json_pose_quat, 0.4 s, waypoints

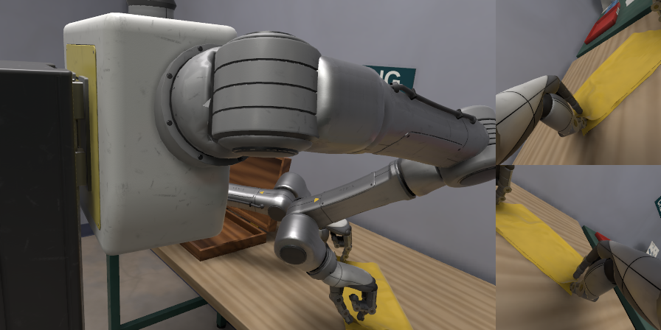R 468 -78 28, 18 -10 -98, 89 -40 20, 1, tips 17 38 133, 20 64 136, 7 48 76, -11 45 66. L 621 135 27, 24 -4 -97, -71 67 -20, 2, tips 16 -38 133, 17 -64 136, 7 -48 76, -11 -45 67. Base. Camera -127 -562 534, 51 82 -26, 85 -52 7
{"right": {"position": [0.468, -0.078, 0.028], "rotation": [0.090, 0.836, 0.539, 0.048], "gripper": 0.001, "thumb": [0.017, 0.038, 0.133], "index": [0.020, 0.064, 0.136], "middle": [0.007, 0.048, 0.076], "ring": [-0.011, 0.045, 0.066]}, "left": {"position": [0.621, 0.135, 0.027], "rotation": [0.100, -0.399, 0.909, -0.068], "gripper": 0.002, "thumb": [0.016, -0.038, 0.133], "index": [0.017, -0.064, 0.136], "middle": [0.007, -0.048, 0.076], "ring": [-0.011, -0.045, 0.067]}, "base": [0.000, 0.000, 0.000]}

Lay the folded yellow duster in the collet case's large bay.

{"right": {"position": [0.463, -0.072, 0.070], "rotation": [0.092, 0.829, 0.550, 0.042], "gripper": 0.019, "thumb": [0.015, 0.026, 0.134], "index": [0.016, 0.074, 0.136], "middle": [0.007, 0.047, 0.079], "ring": [-0.011, 0.043, 0.071]}, "left": {"position": [0.614, 0.137, 0.070], "rotation": [0.097, -0.381, 0.917, -0.068], "gripper": 0.019, "thumb": [0.014, -0.026, 0.134], "index": [0.016, -0.075, 0.135], "middle": [0.007, -0.047, 0.080], "ring": [-0.011, -0.043, 0.071]}}
